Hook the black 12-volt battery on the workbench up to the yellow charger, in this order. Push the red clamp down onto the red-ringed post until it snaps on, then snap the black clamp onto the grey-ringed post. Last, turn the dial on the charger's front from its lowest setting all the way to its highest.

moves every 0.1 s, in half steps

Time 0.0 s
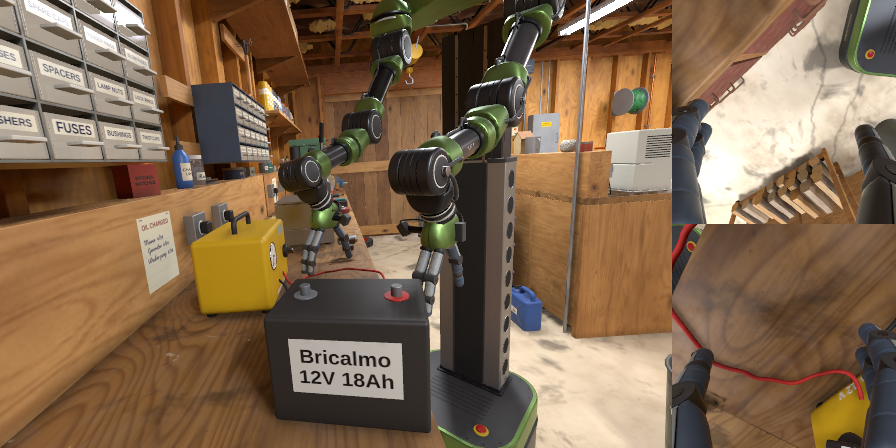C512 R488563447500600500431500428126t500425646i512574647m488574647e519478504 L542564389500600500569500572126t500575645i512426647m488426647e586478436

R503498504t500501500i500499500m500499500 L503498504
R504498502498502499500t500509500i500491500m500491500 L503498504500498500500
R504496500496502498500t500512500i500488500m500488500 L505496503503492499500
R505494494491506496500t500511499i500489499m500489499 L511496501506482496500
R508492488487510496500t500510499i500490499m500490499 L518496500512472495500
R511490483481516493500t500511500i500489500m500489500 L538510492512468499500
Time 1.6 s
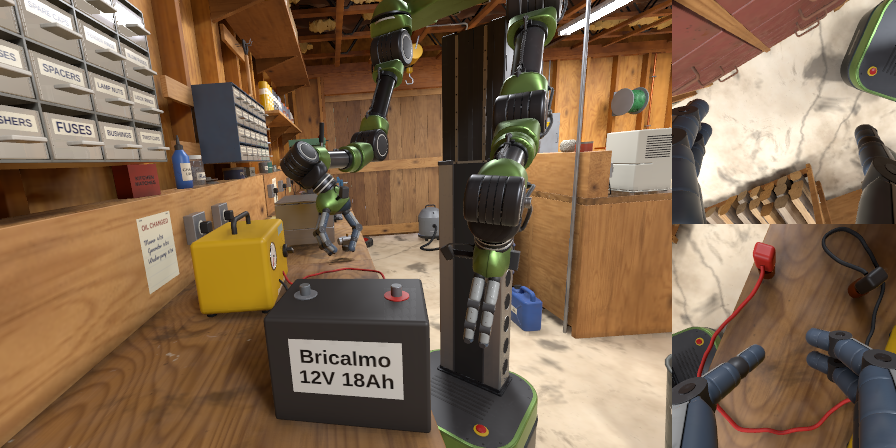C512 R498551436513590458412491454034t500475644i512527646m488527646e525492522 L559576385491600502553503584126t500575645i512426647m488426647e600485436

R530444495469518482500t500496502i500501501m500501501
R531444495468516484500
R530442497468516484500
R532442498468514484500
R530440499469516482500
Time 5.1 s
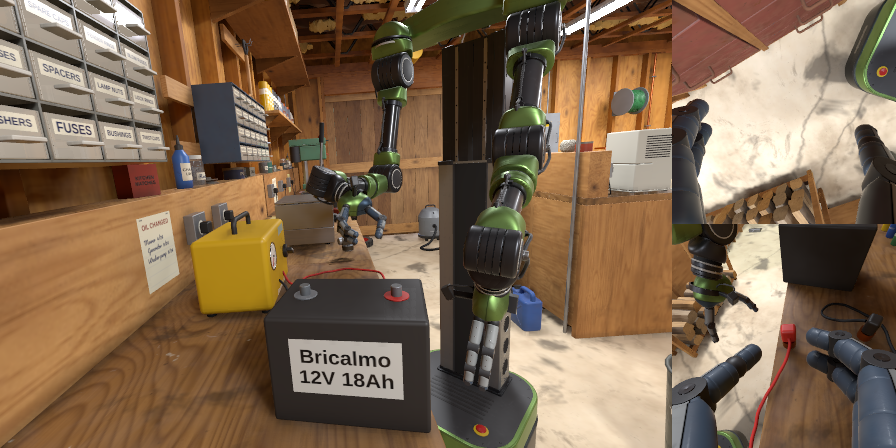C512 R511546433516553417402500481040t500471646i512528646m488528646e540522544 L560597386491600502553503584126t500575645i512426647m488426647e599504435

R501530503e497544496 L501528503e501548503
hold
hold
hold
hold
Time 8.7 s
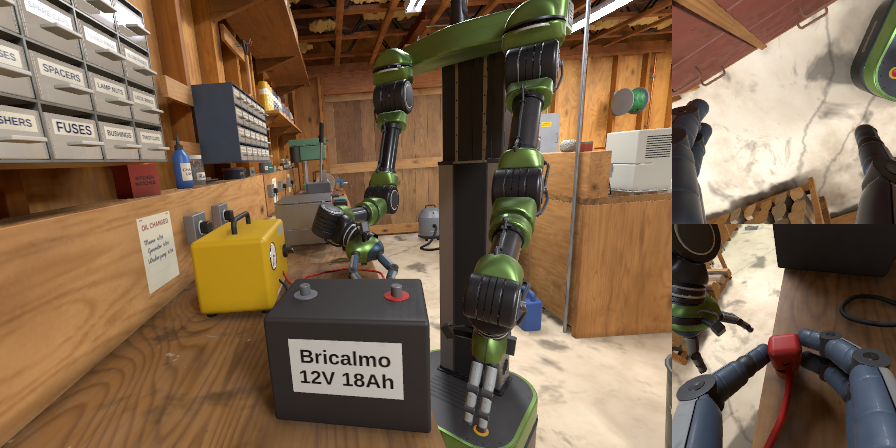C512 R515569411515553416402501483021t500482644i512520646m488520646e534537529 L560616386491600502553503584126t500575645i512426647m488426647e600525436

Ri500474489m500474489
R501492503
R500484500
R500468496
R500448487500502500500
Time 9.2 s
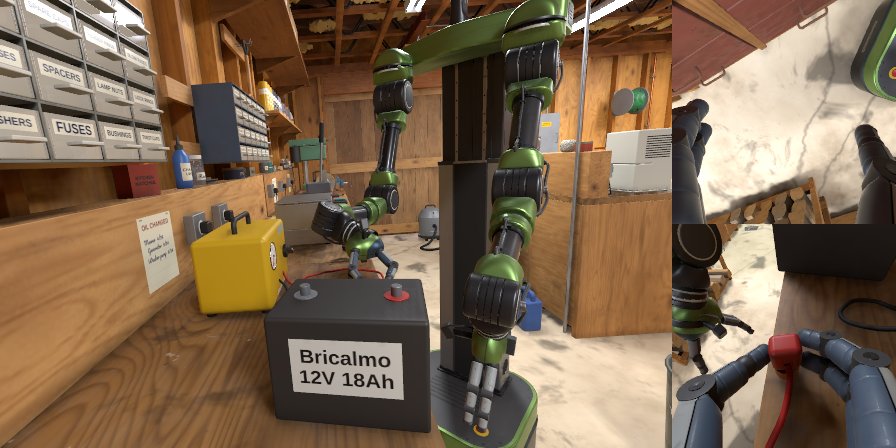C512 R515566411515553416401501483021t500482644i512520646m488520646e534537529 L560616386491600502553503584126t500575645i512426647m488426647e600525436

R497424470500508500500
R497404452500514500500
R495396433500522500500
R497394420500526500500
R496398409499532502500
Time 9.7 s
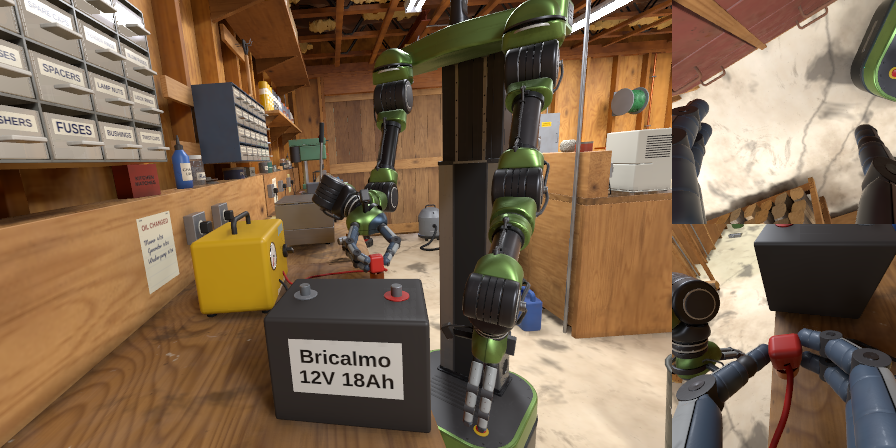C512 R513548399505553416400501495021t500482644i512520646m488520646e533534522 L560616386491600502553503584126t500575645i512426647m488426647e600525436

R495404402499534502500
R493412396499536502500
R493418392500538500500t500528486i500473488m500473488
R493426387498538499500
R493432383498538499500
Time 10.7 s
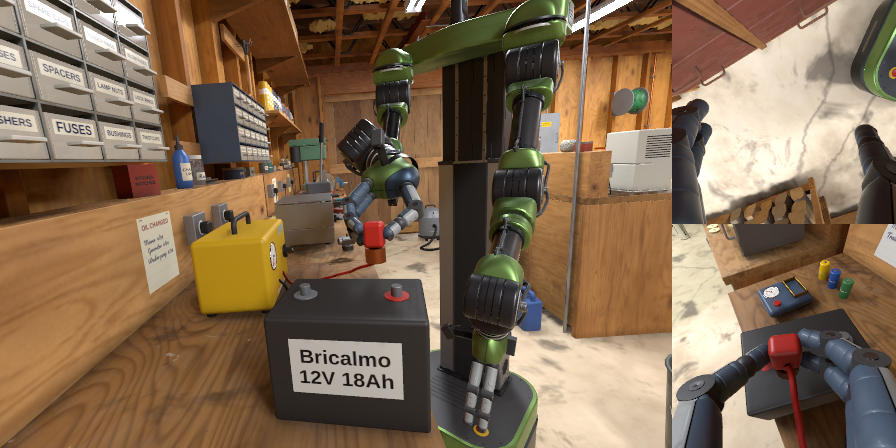C512 R509525354468554422407500538021t500482644i512520646m488520646e533509489 L560616386491600502553503584126t500575645i512426647m488426647e600525436

R498488450500510500500
R497494474
hold
hold
R501496503
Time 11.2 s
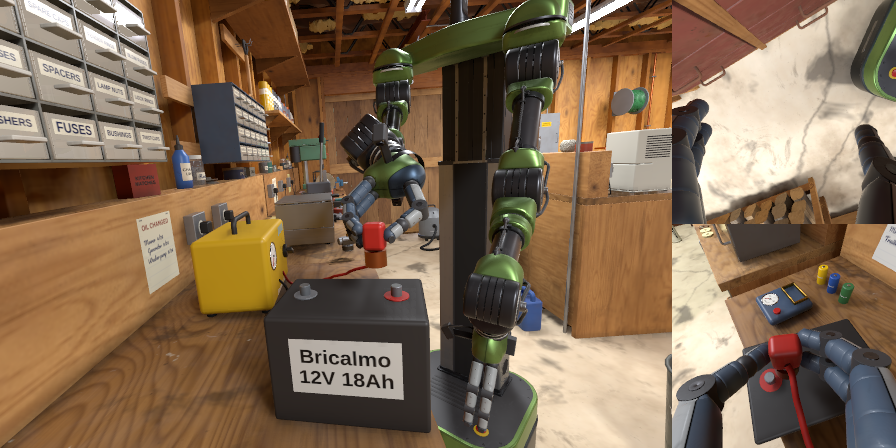C512 R509524349466553423409500541021t500482644i512520646m488520646e533501483 L560616386491600502553503584126t500575645i512426647m488426647e600525436

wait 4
R499496506
hold
hold
hold
Rt500527487
hold
hold
R506498501
R513500497
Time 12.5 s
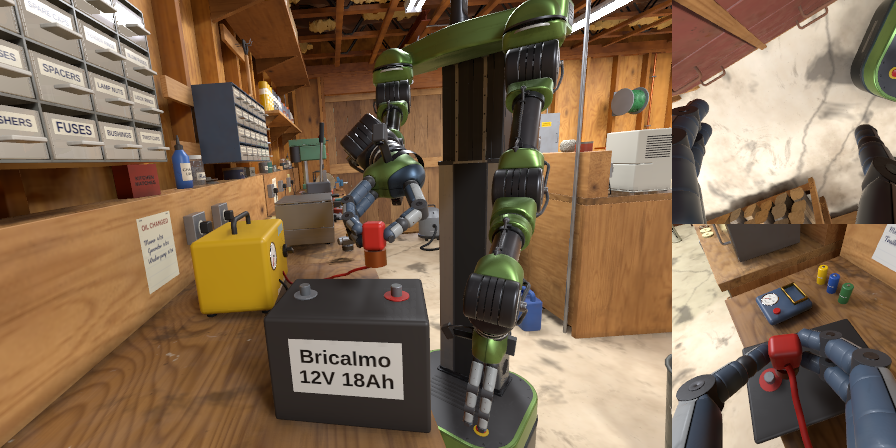C512 R509524349466553423409500541021t500482644i512520646m488520646e533501483 L560616386491600502553503584126t500575645i512426647m488426647e600525436

R521506493502500501500
R528510489504500502500
R529516490
R526522493504500500500
R517524497
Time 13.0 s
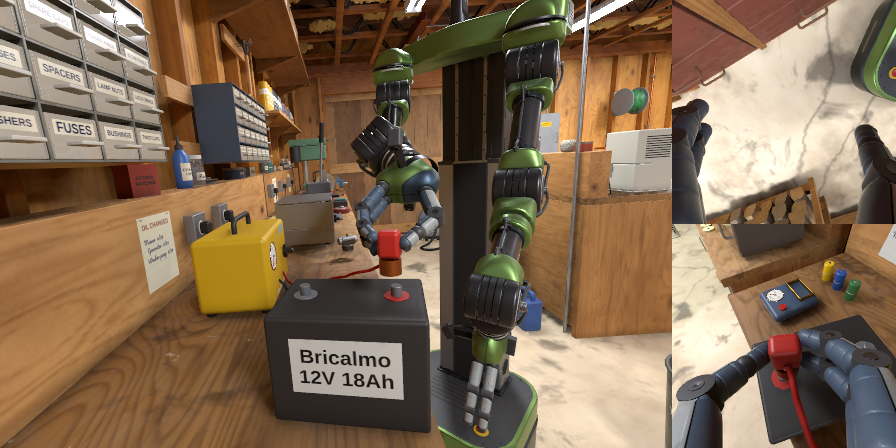C512 R514527346465555424409498540021t500482644i512520646m488520646e535499481 L560616386491600502553503584126t500575645i512426647m488426647e600525436

R509524500
R503524504
R502524505
R500524504
R502524505
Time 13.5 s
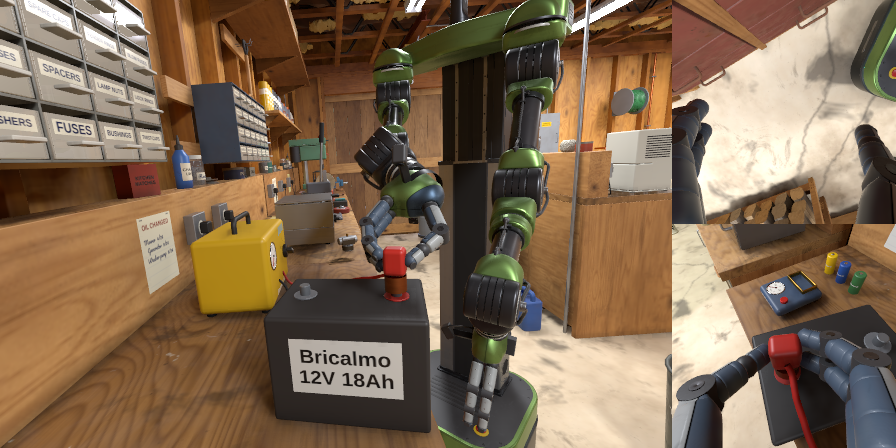C512 R514532346465555424409498540021t500482644i512520646m488520646e536498480 L560616386491600502553503584126t500575645i512426647m488426647e600525436

R503522504t500527488i500473487m500472487
R502522505
R500516504
hold
hold
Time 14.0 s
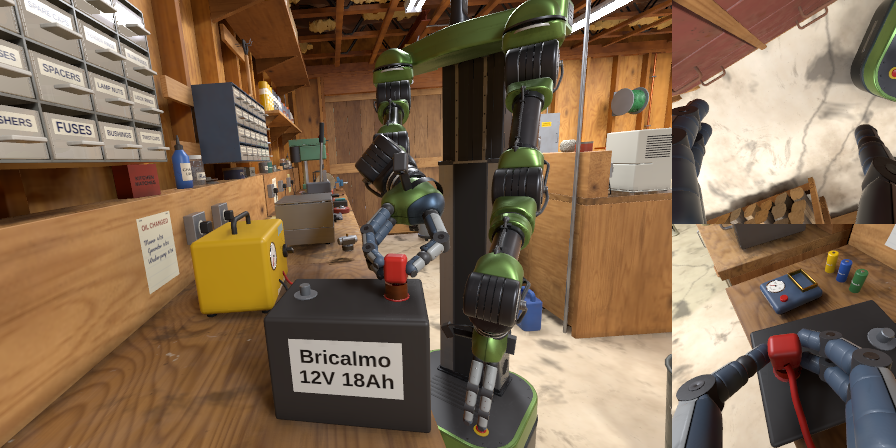C512 R515534346465554424409498540021t500482644i512520646m488520646e536497480 L560615386491600502553504584126t500575645i512426647m488426647e600525436

hold
hold
R501508503t500514495i500486495m500485495 L496496500499498502500t500492500i500509500m500509500
R501502503t500501500i500499500m500499500 L490494497498496508500t500488500i500512500m500512500
R501500503t500499500i500501500m500501500 L482488496495494515500t500489500i500511500m500511500
Rt500497500i500502500m500502500 L474480494492490525500t500489500i500511500m500511500
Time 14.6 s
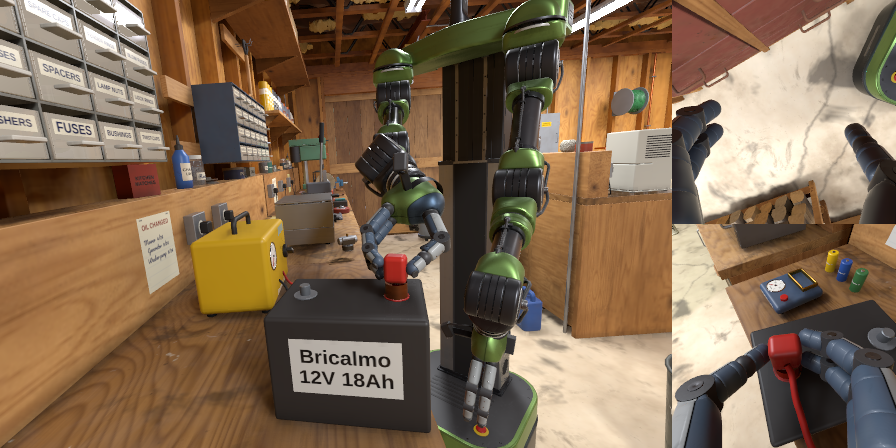C512 R515534346465555424409498540025t500480644i512522646m488522647e536497480 L558615385488599501552506585110t500564646i512438647m488438647e601526437

R501500503500500500500t500497500i500503500m500503500 L471468495490486533500t500489500i500511500m500511500
Rt500493500i500506500m500506500 L468454497488482541500t500489500i500511500m500511500
Rt500493501i500506500m500506500 L472442502489478546500t500489500i500511500m500511500
R501494507t500494501m500504500 L476432508490476547500t500489500i500511500m500511500
R502488510 L479422512493476546500t500489500i500511500m500511500
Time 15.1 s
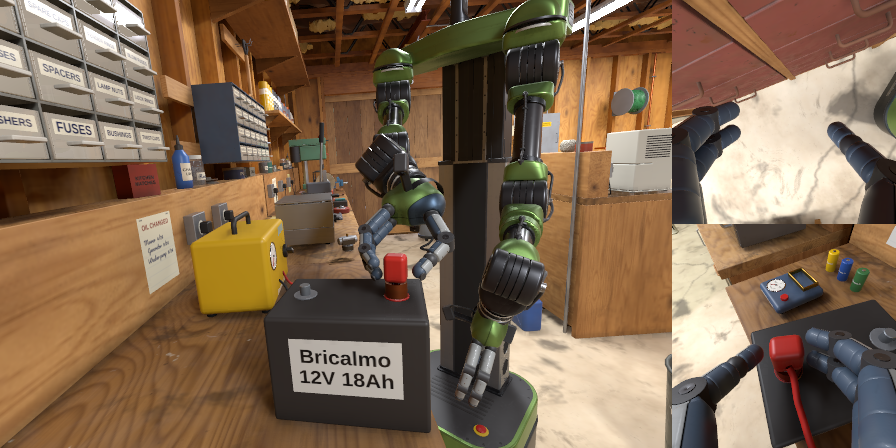C512 R515534346465555424409498540039t500472645i512528646m488528647e536498480 L552606384463592491537524590076t500547646i512454647m488454647e610534447

R503480513498500499500 L479414514497476547500t500489500i500511500m500511500
R507462521 L478406518500476545500t500489500i500512500m500512500
R510442534t500499500 L477404520502478541500t500489500i500511500m500511500
R510412552501500503500 L469402522505482538500t500491498i500507499m500507499
R504392573501498503500 L464404522507484535500t500497500i500503500m500503500
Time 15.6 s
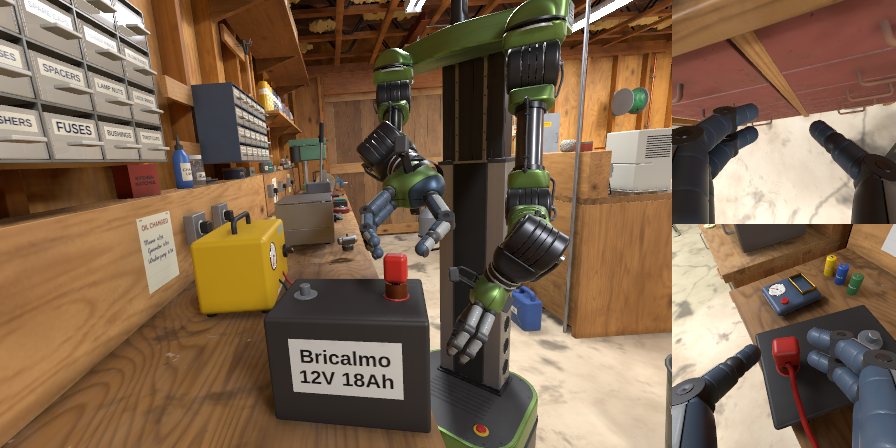C512 R516527350466555424408499540042t500470645i512529646m488529647e537504484 L547588387440578483514532594044t500531646i512470647m488470647e618540457

R477390596500494504500 L455406522509488531500t500491498i500507499m500507499
R450400614496492507500 L449410522510492529500t500482495i500514497m500514497
R430412628493490510500 L442414523512496526500t500501500i500501500m500501500
R422420635489492513500 L436420522513498522500i500495501m500495501
R423424638488496516500 L429424521513500520500
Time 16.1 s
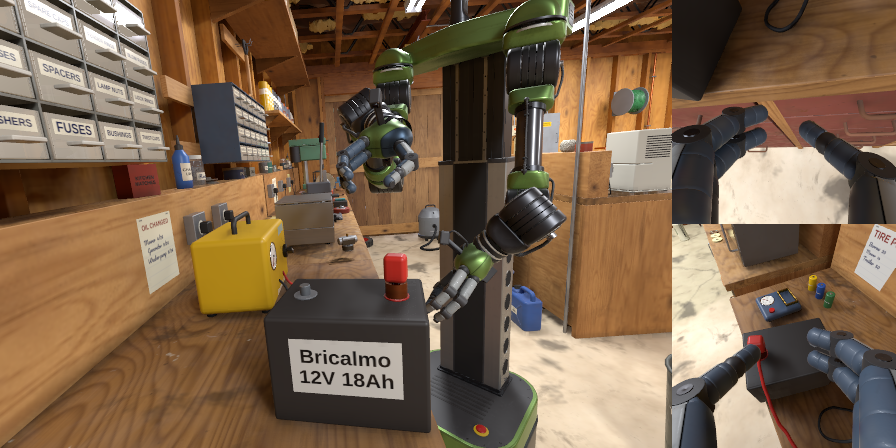C512 R508507371467551420407495536042t500470645i512529646m488529647e533516496 L536571391427567484503526596033t500525644i512475646m488475646e618540458

R426424640486504520500 L425428521513502518500t500504501
R428424641486510520500 L421434523514504516500i500499500m500499500
R432426638486516520500 L419438524515504514500
R435432626485518517500 L413444526515506514500
R445442611485516513500 L411450527516506512500
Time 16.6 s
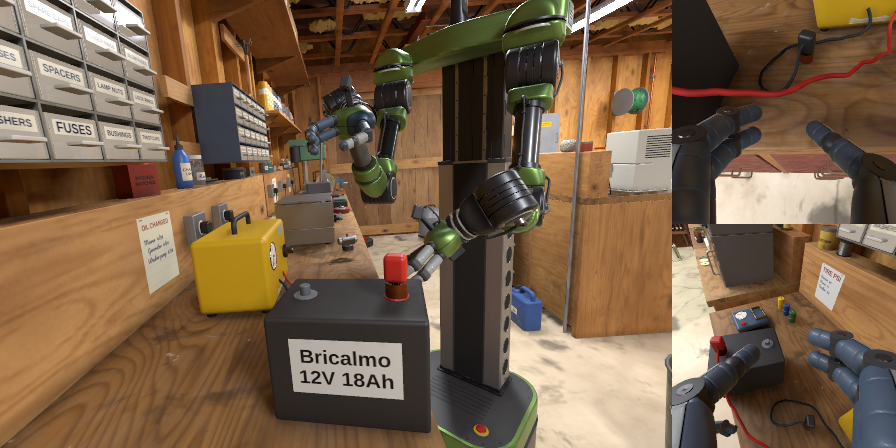C512 R494492397457538418410487542042t500470645i512529646m488529647e529526509 L521558395420560491502517599040t500529645i512472647m488472647e612537453

R458456584487512507500 L409458526517506511500
R471468559489508504500 L407466525519504512500
R483482534 L411480523518502509500
L421494519518500509500
L442504514514500507500
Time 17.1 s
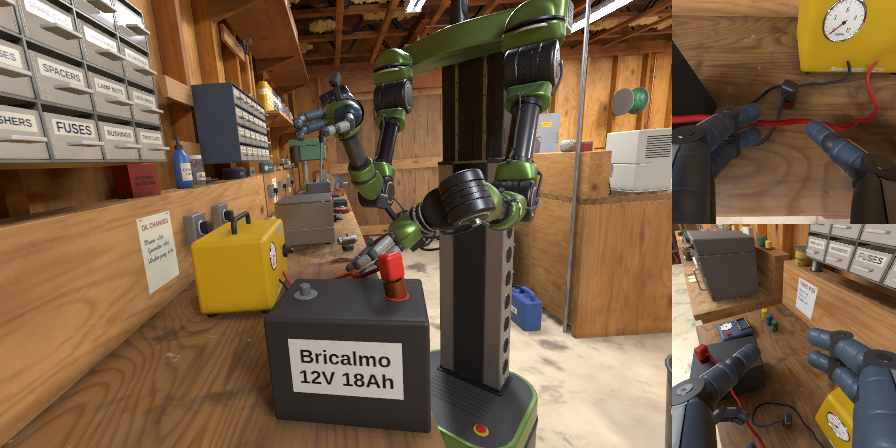C512 R488486409451531419413487547042t500470645i512529646m488529647e528529515 L503552400417555501504505600040t500529645i512472647m488472647e603533448

L462508508511498505500
L481508506
hold
hold
hold
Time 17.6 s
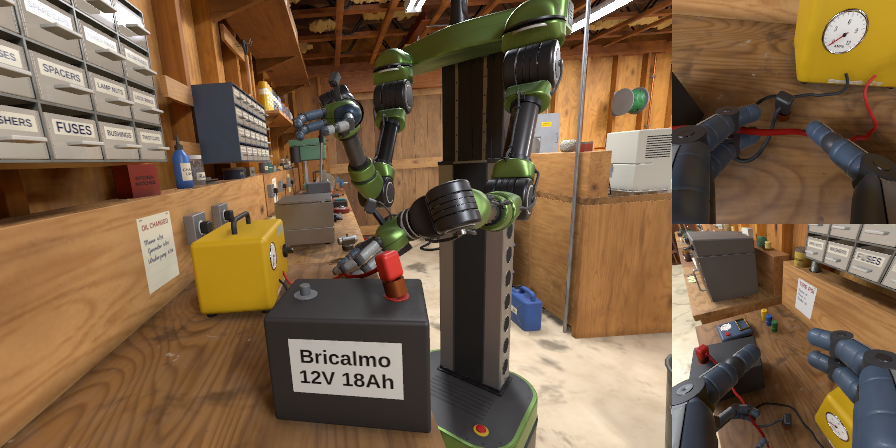C512 R488486409451531419413487548042t500470645i512529646m488529647e528529515 L498553401415553502503500600040t500529645i512472647m488472647e601531447

Lm500501500
hold
hold
R501500503
hold
L499498502
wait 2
Lm500501500
hold
L503498504
L505496503500500496500
L513494504500498491500
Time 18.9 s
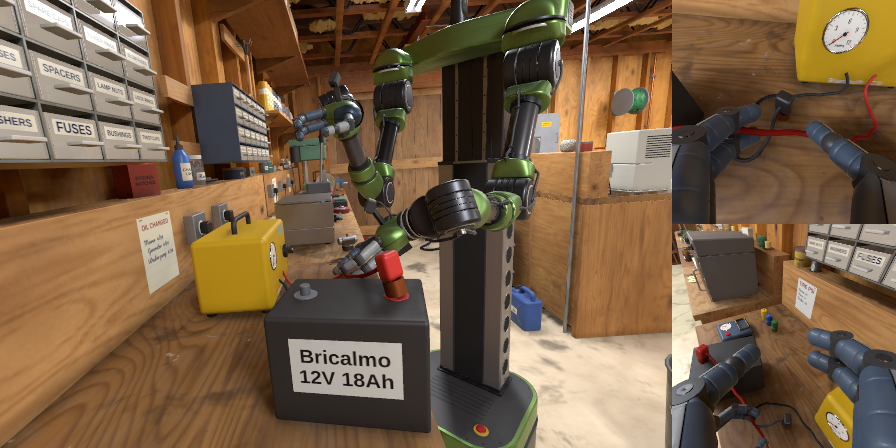C512 R488486409451531419413487548042t500470645i512529646m488529647e528529515 L498553401416554502503500600040t500529645i512472647m488472647e601531447

L521488504501496485500i500501500
L530486506502494479500m500501500
L538486505502492474500i500499500
L543490508502490470500i500499500
L545496509500490469500
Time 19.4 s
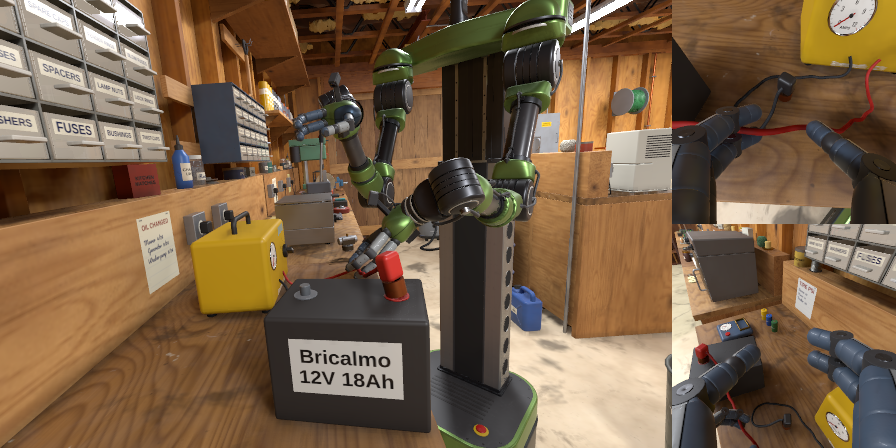C512 R488486409451531419413487548042t500470645i512529646m488529647e528529515 L504552401425567499498499600040t500529645i512472647m488473647e602532448

L546502511501490467500
L546506511501490467500
L543508512501490467500
L538508512502492470500m500499500
L530508511501494476500
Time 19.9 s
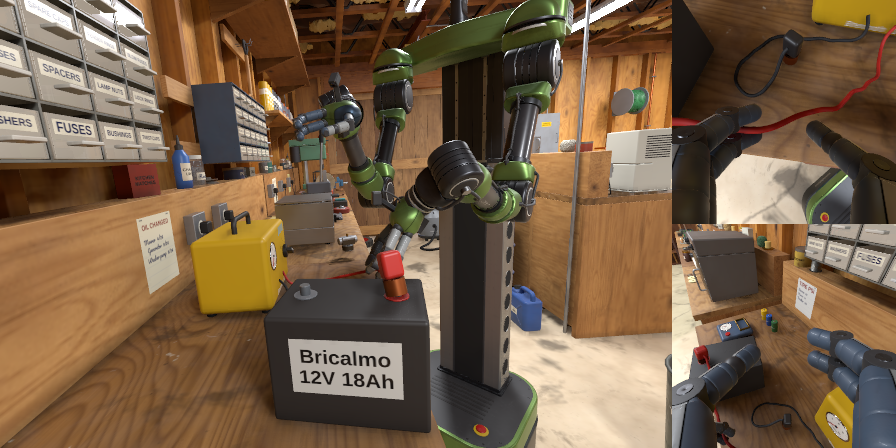C512 R488486409451531419413487548042t500470645i512529646m488529647e528529515 L513553403442581495491500600040t500529645i512472647m488473647e602533450

L522506509500494482500
L515504505501496489500
L509500504501498494500
hold
R502498501
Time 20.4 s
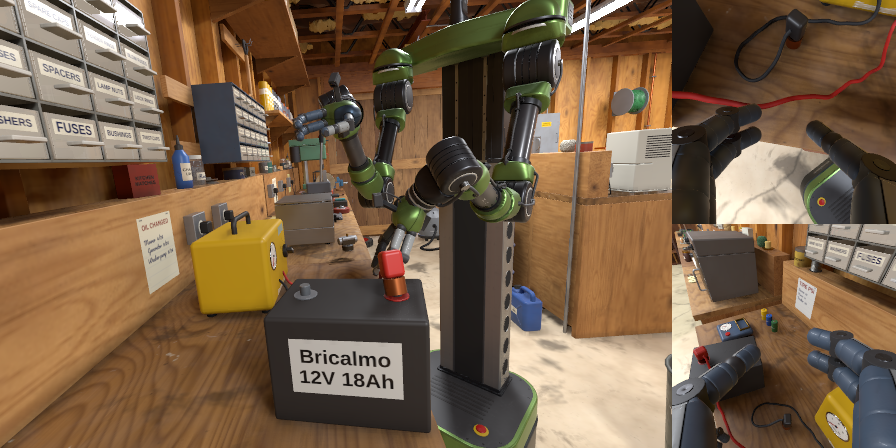C512 R488486409451531419413487548042t500470645i512529646m488529647e528529515 L516554404447585495489500599040t500529645i512472647m488472647e602534451

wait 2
R488496510499504502500 L501492503
R474494521499506502500 L501480503
R445490540497512501500 L501460503496496500500
R417484559496518500500 L499444502491488500500
R388480578495524502500 L496442500480468499500
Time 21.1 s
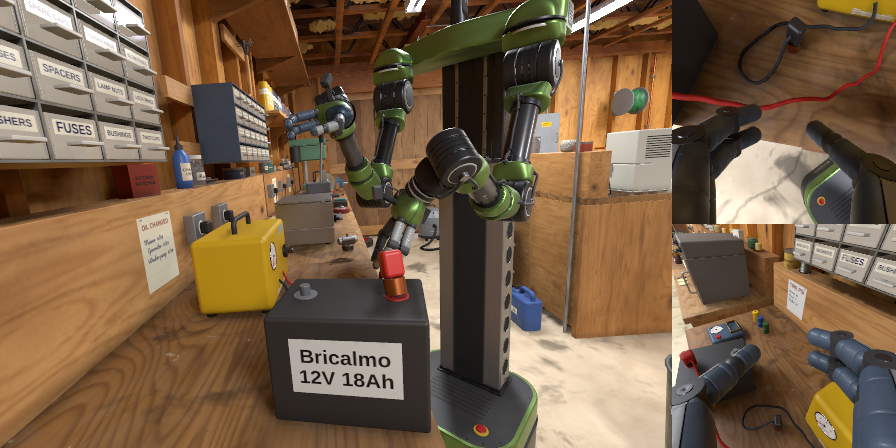C512 R481485413447530421416487552042t500470645i512529646m488529647e526530517 L516550404448585492487501599040t500529645i512472647m488472647e602533450

R370476592496526503500 L493448496471448499500
R368478591498528504500 L488454488465434503500
R377480582498526504500 L486454475462426508500
R404486564497522501500 L484450461462424513500
R431490544497516501500 L483448449463424515500
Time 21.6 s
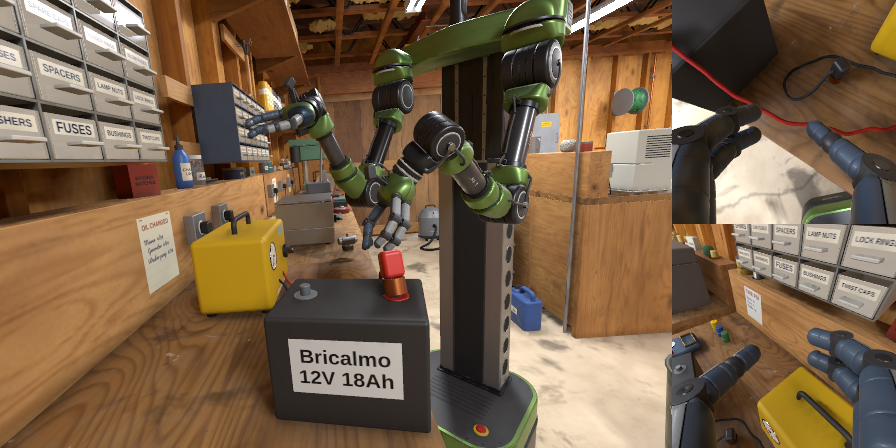C512 R456481430434528431426487566042t500470645i512529646m488529647e518529522 L513540399458578454448521583040t500529645i512472647m488472647e603536459

R463494524 L483444440464424518500
L481442435463422520500
R496496504 L480438432462422522500
L478438431463422524500
L476438432465424525500
